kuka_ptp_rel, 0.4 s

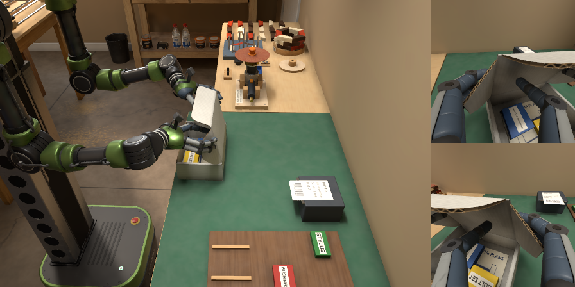R joints 9 -7 111 75 -76 30, 586 -125 170, 89 37 -28, 37 -93 -4, 43, tips 0 -27 145, 12 30 146, -12 35 146. L joints -1 -6 111 72 -68 32, 589 64 169, 88 -39 -28, -39 -92 4, 47, tips 0 31 145, 12 -32 147, -12 -34 147. Torso joints 677. Base. Camera 673 -935 813, -6 77 -64, 100 6 -3

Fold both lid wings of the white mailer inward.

R: PTP_REL {A1 7.51, A2 3.08, A3 4.45, A4 -2.95, A5 -6.48, A6 30.45}
R: GRIP(44.1)
R: SET_thumb({thumb_x 0.0, thumb_y -14.3, thumb_z 4.6})
R: SET_index({index_x 0.0, index_y 9.4, index_z 2.1})
R: SET_middle({middle_x 0.0, middle_y 6.8, middle_z 2.6})
L: PTP_REL {A1 7.43, A2 2.25, A3 5.66, A4 -4.80, A5 -7.28, A6 31.11}
L: GRIP(42.1)
L: SET_middle({middle_x 0.0, middle_y 3.1, middle_z -0.9})
